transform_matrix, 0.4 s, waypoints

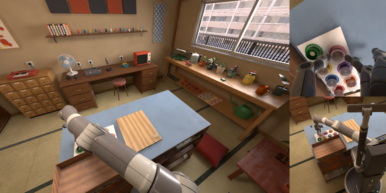R 621 507 68, 1 -1 -100, 97 -26 2, 40, tips 0 -32 176, 30 108 169, 0 31 178, -30 108 169. Base. Camera 24 135 854, 77 -20 -61, -25 -97 0
matrix: 0.260 0.966 0.014 0.621 0.966 -0.259 -0.007 0.507 -0.003 0.015 -1.000 0.068; gripper: 0.040; thumb: 0.000 -0.032 0.176; index: 0.030 0.108 0.169; middle: 0.000 0.031 0.178; ring: -0.030 0.108 0.169
base: 0.000 0.000 0.000

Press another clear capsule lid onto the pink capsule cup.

matrix: 0.260 0.966 0.015 0.620 0.966 -0.259 -0.006 0.507 -0.002 0.016 -1.000 0.058; gripper: 0.025; thumb: 0.000 -0.026 0.175; middle: 0.000 0.022 0.176
